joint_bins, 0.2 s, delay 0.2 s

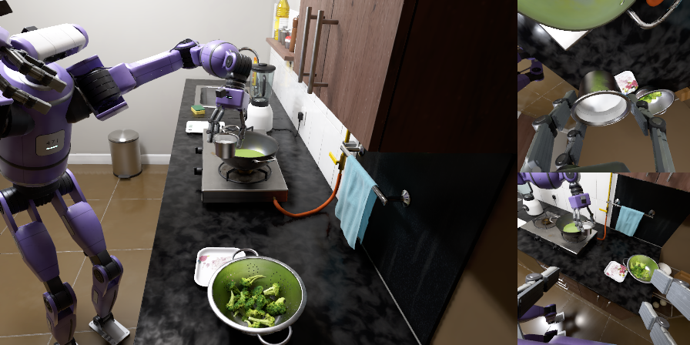R joints 93 79 -3 116 -60 88 13, 449 -109 552, 29 72 -63, 90 -43 -8, 128. L joints 149 112 -115 104 123 -77 130, 514 359 310, 16 -38 -91, 93 37 0, 78. Torso joints 433. Camera 1224 -440 777, -51 72 -48, 79 61 7

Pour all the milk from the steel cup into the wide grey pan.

128 128 128 128 128 128 128 255 122 140 135 115 125 115 113 137 128
